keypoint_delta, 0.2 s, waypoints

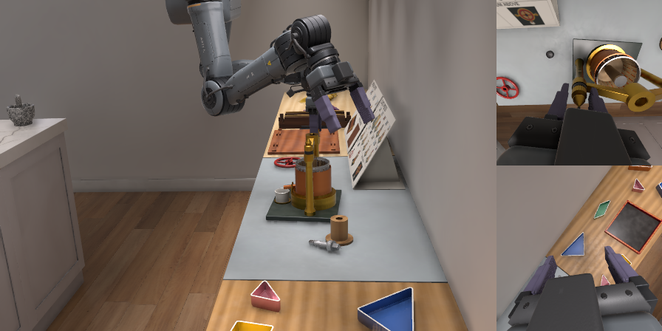R 199 282 1152, 34 84 -42, -78 0 -62, 94. L 212 503 1951, -1 100 0, -34 -1 -94, 40. Base. Camera 758, -2 30 95, 100 5 0

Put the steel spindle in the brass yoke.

R501504503498502502498502502 L499495500501499500501499499 B500500500
